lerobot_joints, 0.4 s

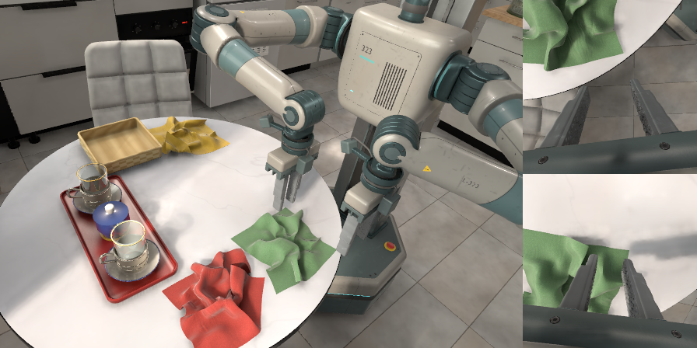R joints 97 10 -99 101 -85 81 0, 529 54 789, 0 0 -100, -100 0 0, 36. L joints 87 50 -79 117 92 -98 -23, 536 253 833, 0 0 -100, -100 0 0, 59. Torso joints 537. Camera 1058 428 1409, -58 -50 -64, -72 69 11
{"right_j1.pos": 96.7, "right_j2.pos": 10.0, "right_j3.pos": -98.6, "right_j4.pos": 101.3, "right_j5.pos": -85.1, "right_j6.pos": 81.2, "right_j7.pos": 0.2, "right_grip.pos": 28, "left_j1.pos": 87.1, "left_j2.pos": 49.7, "left_j3.pos": -79.2, "left_j4.pos": 116.7, "left_j5.pos": 92.1, "left_j6.pos": -98.4, "left_j7.pos": -23.3, "left_grip.pos": 46, "t1.pos": 537.2}

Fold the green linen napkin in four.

{"right_j1.pos": 95.5, "right_j2.pos": 9.8, "right_j3.pos": -99.5, "right_j4.pos": 101.2, "right_j5.pos": -86.6, "right_j6.pos": 80.3, "right_j7.pos": 0.4, "right_grip.pos": 28, "left_j1.pos": 87.1, "left_j2.pos": 49.7, "left_j3.pos": -79.1, "left_j4.pos": 116.6, "left_j5.pos": 92.2, "left_j6.pos": -98.4, "left_j7.pos": -23.3, "left_grip.pos": 41, "t1.pos": 537.2}
